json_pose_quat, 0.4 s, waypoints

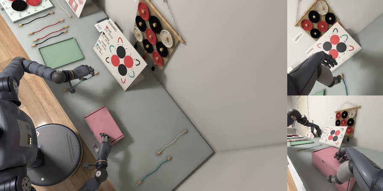R 434 -84 888, -18 69 -70, 69 60 41, 62, tips 15 8 125, 21 85 125, 4 85 126, -14 86 122, -27 88 109. L 466 321 952, 32 13 -94, -90 -27 -35, 37, tips 15 -21 124, 21 -72 125, 4 -73 125, -12 -73 122, -28 -76 109. Camera 451 -253 2169, 25 28 -93, 94 -29 17
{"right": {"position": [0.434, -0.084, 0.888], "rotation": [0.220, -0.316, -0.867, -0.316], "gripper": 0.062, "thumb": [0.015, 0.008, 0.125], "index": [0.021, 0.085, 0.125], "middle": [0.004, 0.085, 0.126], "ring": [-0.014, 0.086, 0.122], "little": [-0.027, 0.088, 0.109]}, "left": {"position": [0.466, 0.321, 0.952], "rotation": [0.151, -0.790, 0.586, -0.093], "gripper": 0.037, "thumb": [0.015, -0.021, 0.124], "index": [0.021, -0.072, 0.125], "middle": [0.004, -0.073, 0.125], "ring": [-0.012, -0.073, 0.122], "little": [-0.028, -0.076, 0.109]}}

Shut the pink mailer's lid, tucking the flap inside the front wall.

{"right": {"position": [0.438, -0.093, 0.927], "rotation": [0.224, -0.319, -0.867, -0.311], "ring": [-0.013, 0.084, 0.121], "little": [-0.028, 0.088, 0.109]}, "left": {"position": [0.495, 0.426, 0.947], "rotation": [0.231, -0.778, 0.567, -0.145], "gripper": 0.019, "thumb": [0.015, -0.025, 0.124], "index": [0.021, -0.069, 0.125], "middle": [0.004, -0.071, 0.125], "little": [-0.028, -0.074, 0.109]}}
